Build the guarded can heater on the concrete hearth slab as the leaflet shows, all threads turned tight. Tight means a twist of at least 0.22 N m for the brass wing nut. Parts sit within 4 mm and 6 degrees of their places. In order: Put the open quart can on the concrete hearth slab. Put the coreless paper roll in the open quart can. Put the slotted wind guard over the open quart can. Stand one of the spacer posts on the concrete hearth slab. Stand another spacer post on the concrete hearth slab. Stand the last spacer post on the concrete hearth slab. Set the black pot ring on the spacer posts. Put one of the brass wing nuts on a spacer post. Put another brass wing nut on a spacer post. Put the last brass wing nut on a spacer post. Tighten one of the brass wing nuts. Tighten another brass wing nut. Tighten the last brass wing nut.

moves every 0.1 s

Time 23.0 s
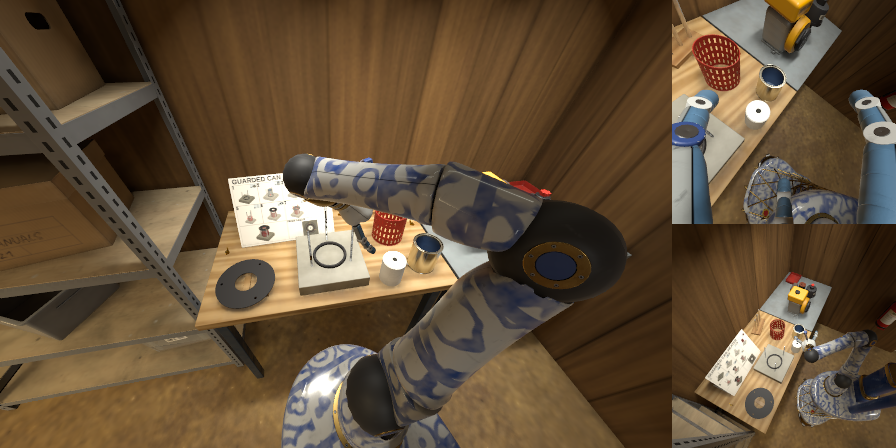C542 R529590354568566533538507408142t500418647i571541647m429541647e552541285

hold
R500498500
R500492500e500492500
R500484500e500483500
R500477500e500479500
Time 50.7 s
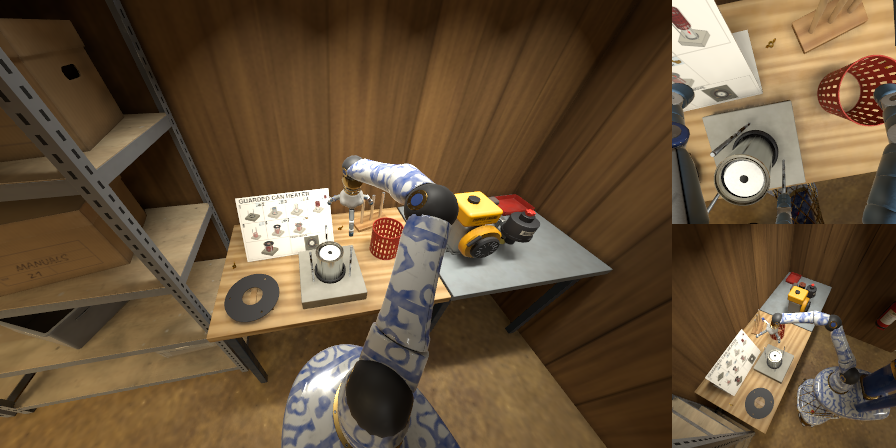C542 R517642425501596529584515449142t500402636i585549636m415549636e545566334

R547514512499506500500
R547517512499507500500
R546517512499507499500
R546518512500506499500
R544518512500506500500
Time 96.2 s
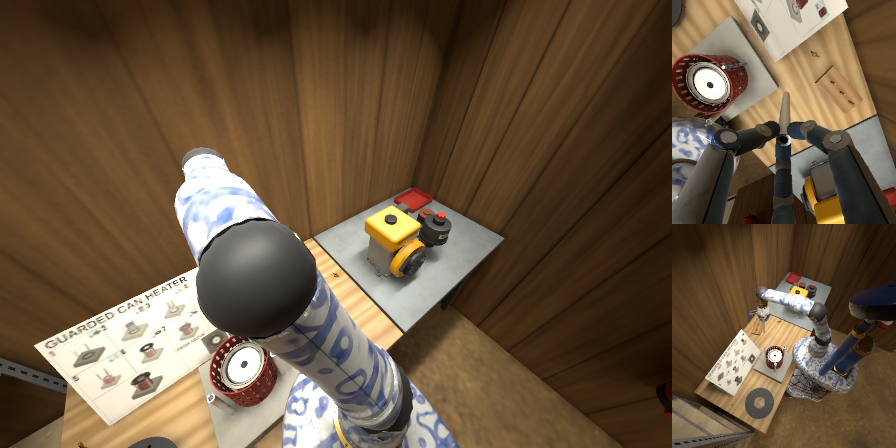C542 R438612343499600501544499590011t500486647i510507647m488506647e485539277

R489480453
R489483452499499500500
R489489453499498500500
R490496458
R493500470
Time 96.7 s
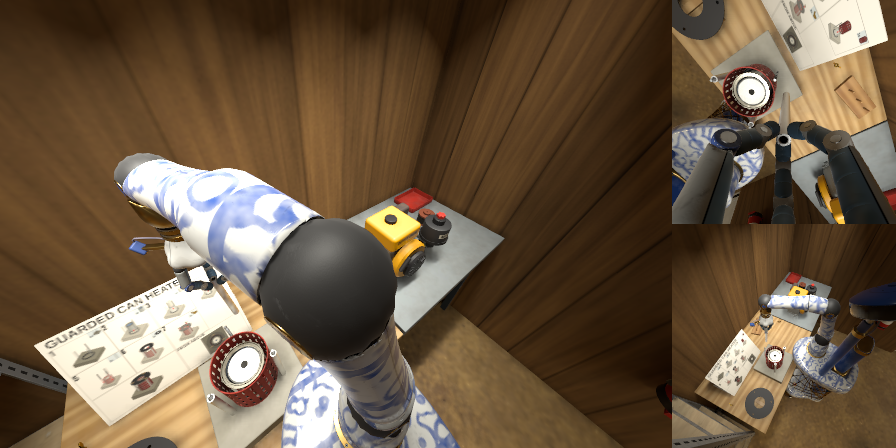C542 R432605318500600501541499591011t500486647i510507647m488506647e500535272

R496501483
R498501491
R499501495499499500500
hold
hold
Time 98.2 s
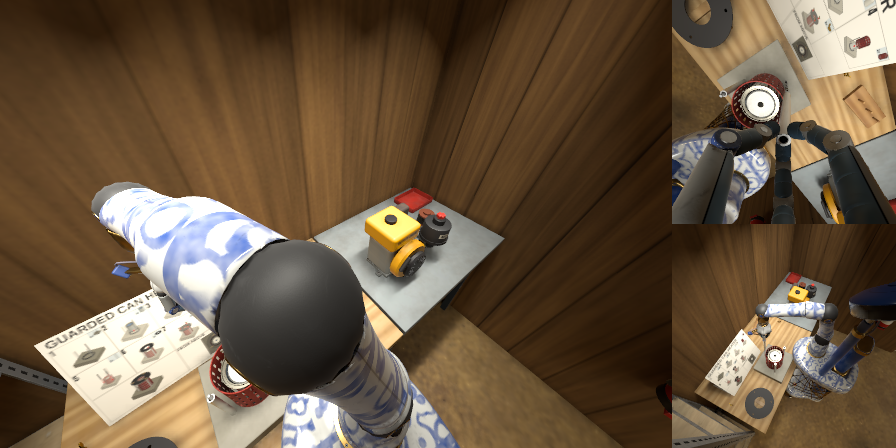C542 R425613312500600500540500592011t500486647i510507647m488506647e493537268

R500501500
hold
hold
R500507502
R500517504
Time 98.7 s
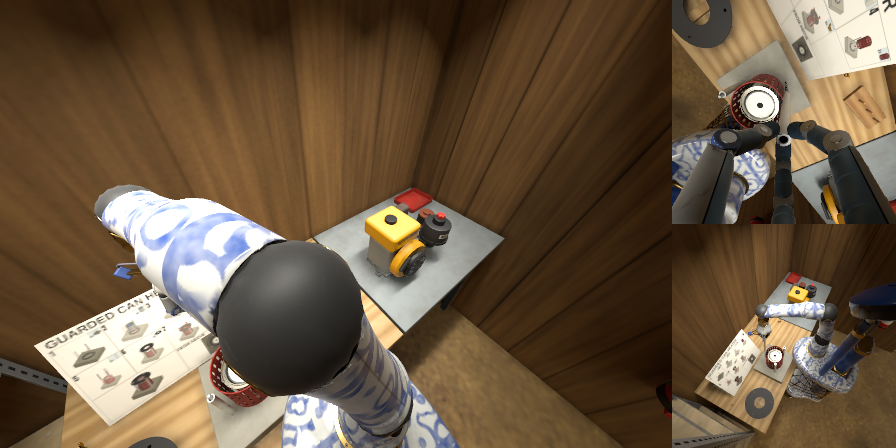C542 R425614313500600500540500592011t500486647i510507647m488506647e492537268

R500527504
R500534502
R500541500
R500545500
R499547500e477511495
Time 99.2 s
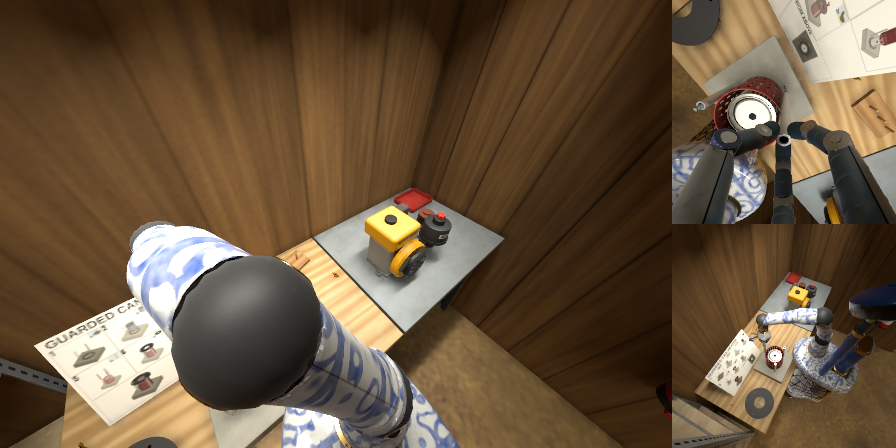C542 R425635314500600500540500591011t500486647i510507647m488506647e484540267

R499546500
R499539499
R499530499
R499521499
R499513499
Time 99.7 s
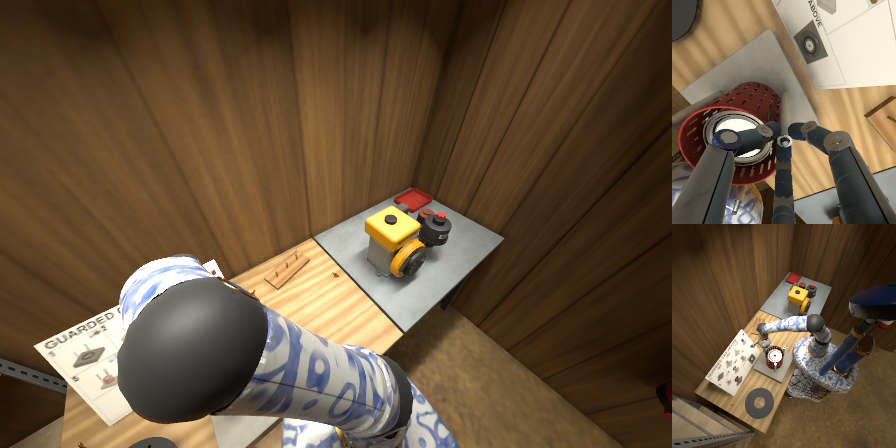C542 R426654314500600500541500591011t500487646i510508647m487507647e474546266

R500506499
hold
hold
R499499499t500499500i500498500m502499499
R499498499t500499500i500499500m501500500
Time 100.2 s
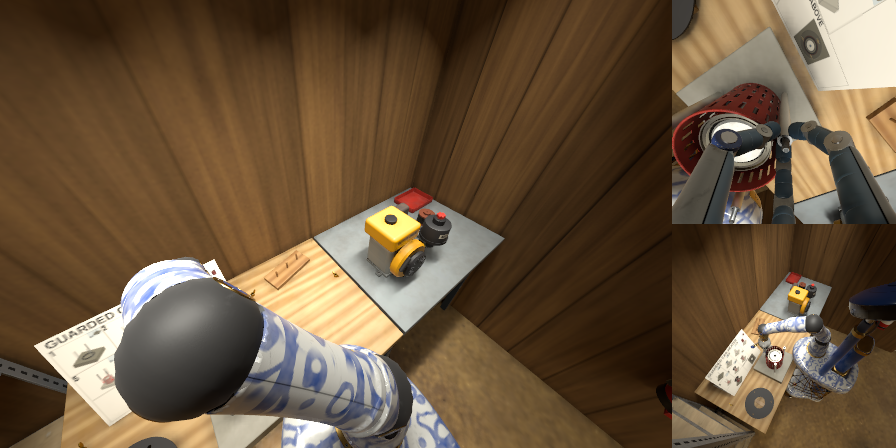C542 R426656314500600500541500591012t500487646i511508647m486507647e473546266

Ri500501500m499500500
R499497499t500499500i500501500
R500494499t500498500i501501499m499500499
R500490500t500497500i502501499m499501499
R500484500t500494500i505502499m496503499
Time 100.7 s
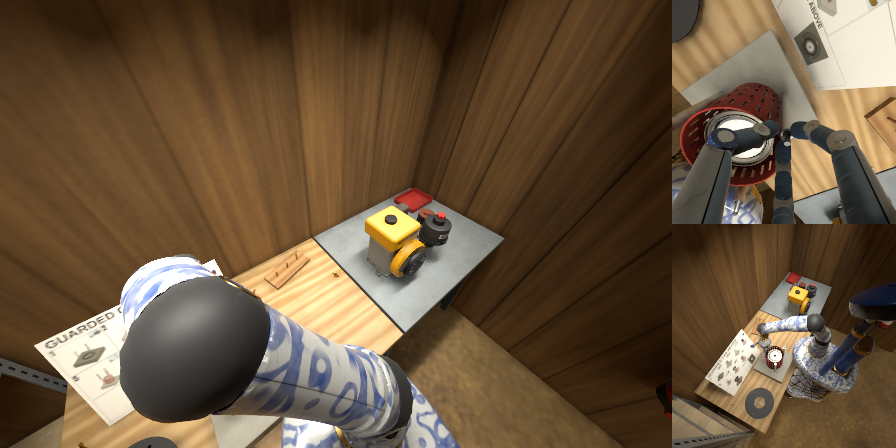C542 R425652314500600500540500591017t500484646i513510646m484508647e475545266

R500480500t500494500i507502500
R501483500t500495500
R500489500
R500494501i501500500
hold
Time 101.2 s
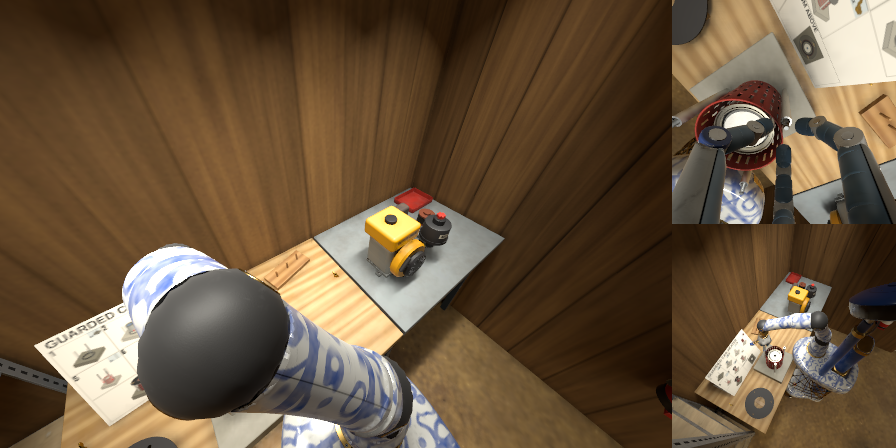C542 R425646314500600500540500591028t500478646i519511647m481511647e479543266

hold
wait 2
B500504508
B500512522
B499520536
B497527549
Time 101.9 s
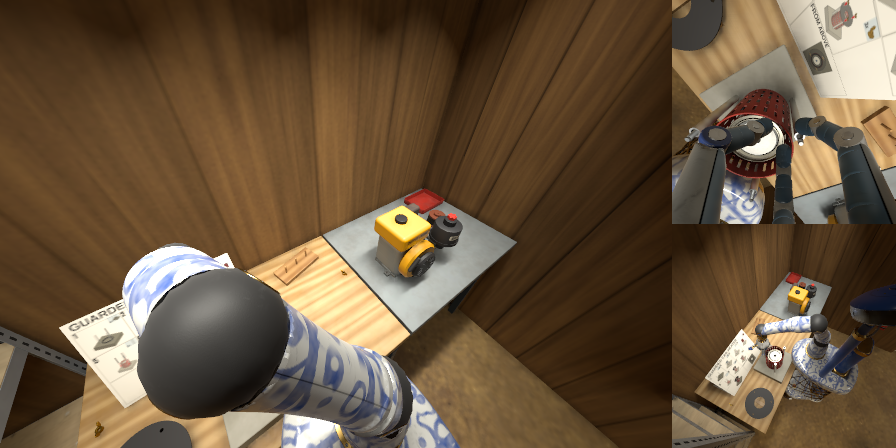C542 R425646314500600500540500591028t500478646i519511647m481511647e479543266

B496532559
B496536566
B496538569
B496537569
B496535566
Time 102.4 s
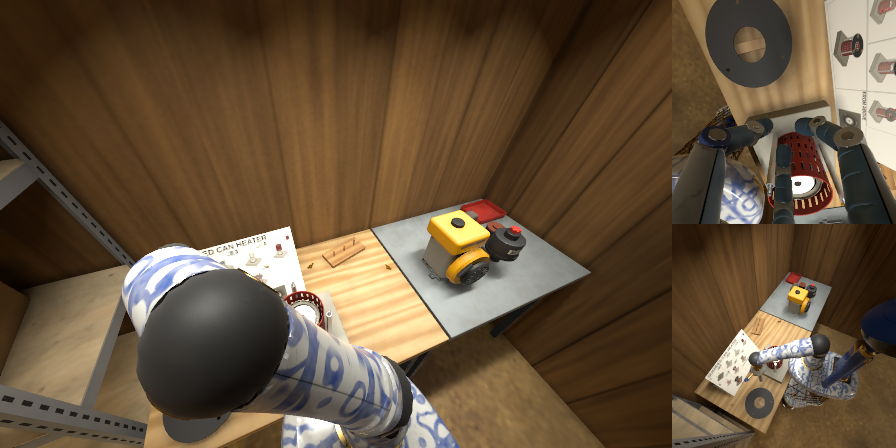C542 R425646314500600500540500591028t500478646i519511647m481511647e479543266

B497532558
B498526548
B499519535
B499511519
hold
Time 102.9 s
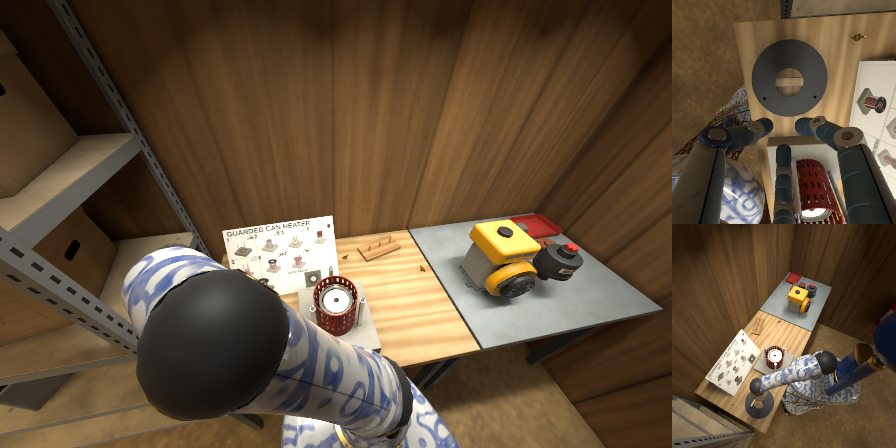C542 R425646314500600500540500591028t500478646i519511647m481511647e479543267

hold
hold
hold
hold
hold
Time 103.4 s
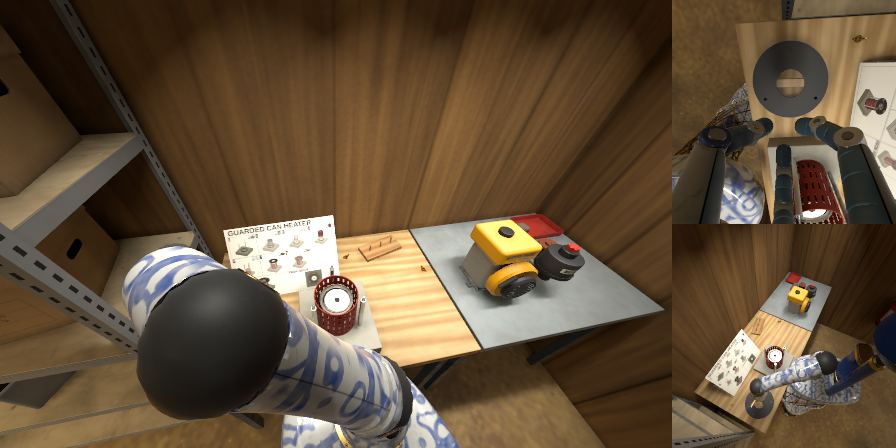C542 R425646314500600500540500591028t500478646i519511647m481511647e479543266

Rt500498501i502501501m498501501
Rt500485505i513507504m487508504
Rt500465506i532518505m469518505
Rt500453501i541523501m459524501
Rt500457496i540523496m461523496
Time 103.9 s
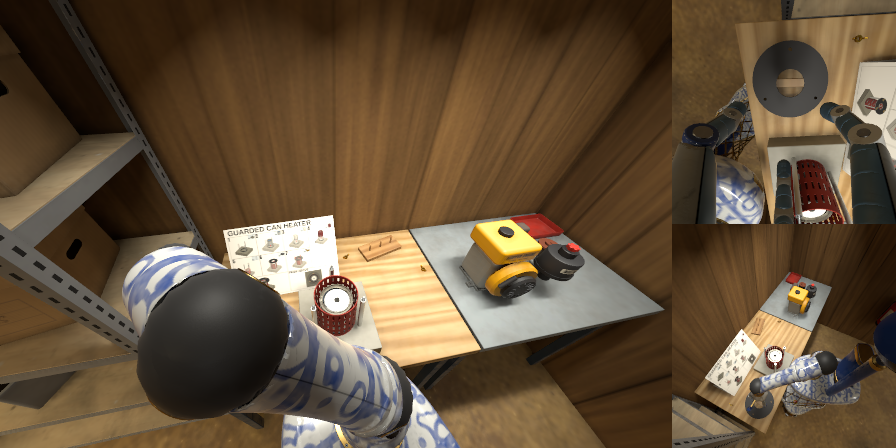C542 R425646314500600500540500591106t500438652i552530652m447530652e479543266

Rt500473494
Rt500486496
hold
Rm498501499
hold
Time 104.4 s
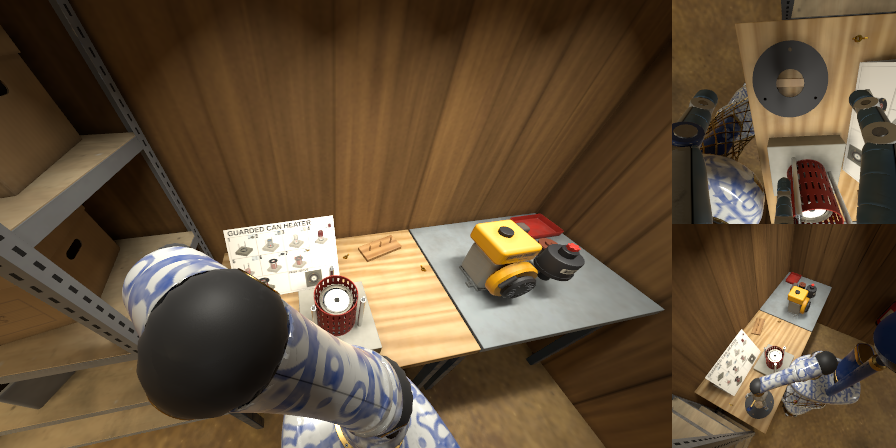C542 R425646314500600500540500591142t500417647i571541647m429541647e479543266

R500501500t500511500i496498500m504498500
R499503501500501501500t500513500i491495500m509495500
R498505501501503502500t500512500i491495500m510494500
R498507502501504502500t500508499i491495499m509495499
R497509502501505502500t500506500i492495499m509495499
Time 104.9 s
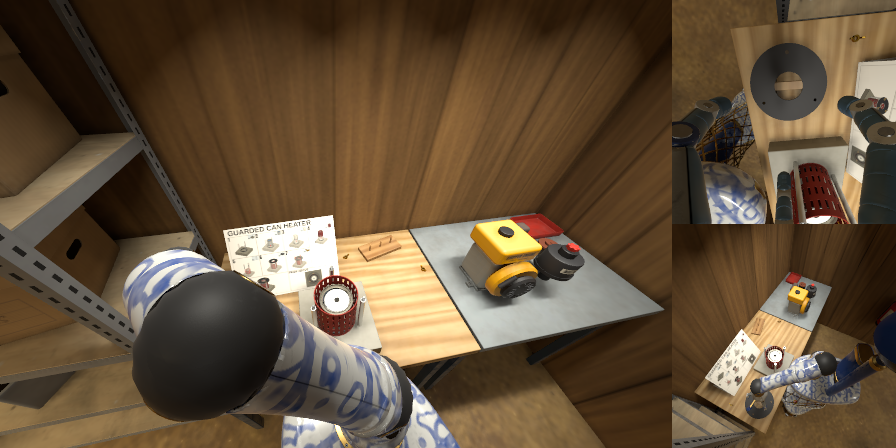C542 R424648315497600501545500589119t500433647i559534647m441534647e478543266

R496511502501505503500t500505500i491495500m509495500
R496513502501506504500t500505500i490494500m510494500
R496515503501508505500t500506500i490494500m510494500
R494517503501508505500t500507500i490494500m510494500
R494518504502509506500t500508500i490494500m510494500
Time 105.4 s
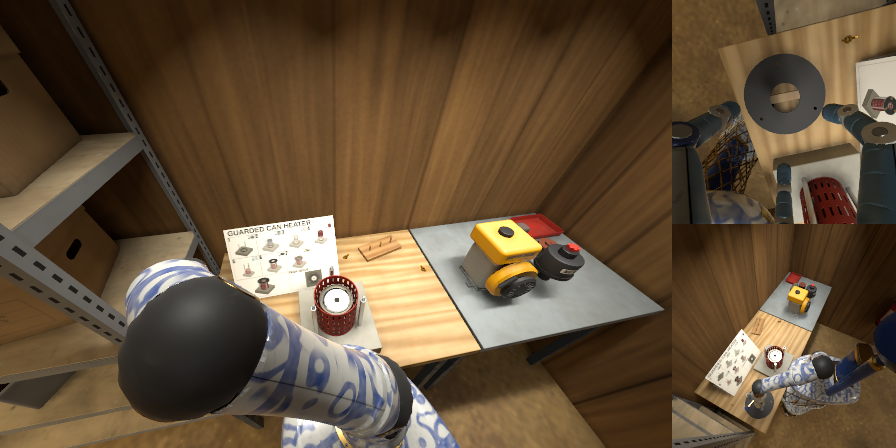C542 R422657316490599504557502582091t500442647i545526647m456526647e474545266

R494518504502509506500t500508500i490494497m510494496
R494517503502509506500t500508500i490494493m510494492
R494518503502509506500t500508500i490494489m510494488
R494518503502509506500t500509498i490495489m507496492
R494518503501509506500t500511492i496498494m504498494
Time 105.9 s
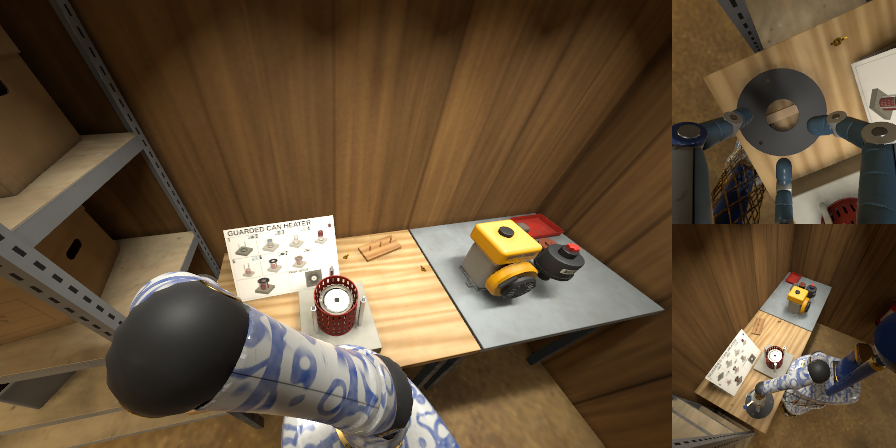C542 R418667318481598510570506571058t500456646i528516635m471517635e469549267

R494518504501509506500t500512489i497498496m503498497
R494519504502509505500t500511489i501500500m499500500
R493518503502509506500t500509498i494496497m506497497
R493518503502509506500t500497503i499500499m501500499
R494518504502509506500t500499500
